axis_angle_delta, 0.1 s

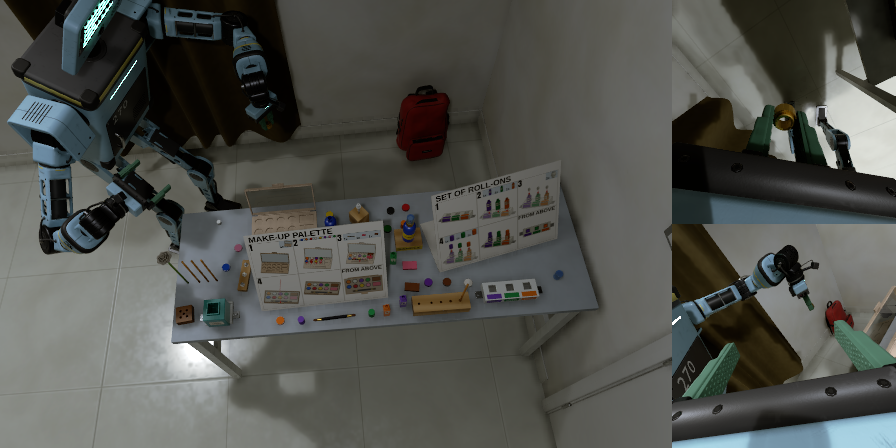R 371 -271 361, 26 96 -14, 91 -29 -31, 110. L 539 142 167, 0 0 -100, -35 -94 0, 24. Base. Camera 1255 -839 1605, -21 41 -89, 94 33 -7

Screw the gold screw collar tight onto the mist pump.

right position: 0.1 0.0 0.0; rotation: -0.02 0.77 0.64 0.1
left position: 0.1 0.0 0.0; rotation: 0.43 0.87 -0.25 0.1; gripper: 0.0
base: 3.3 2.3 -3.2
